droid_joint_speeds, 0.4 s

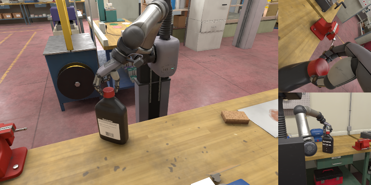R joints 154 -11 -41 92 -10 -57 68, 438 -409 234, 0 0 -100, -10 -100 0, 36, tips 13 15 105, 20 63 105, 5 63 105, -8 34 49. Torso joints 724. Camera 969 -475 547, -81 27 -52, 33 94 -1

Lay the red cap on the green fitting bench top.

[0.21, 0.08, 0.11, 0.19, -0.10, 0.32, -0.36, 0.75, 0.000, 0.000, 0.000, 0.000, 0.000, 0.000, 0.000, 0.000, 0.000, 0.000, 0.003, -0.006, 0.000]
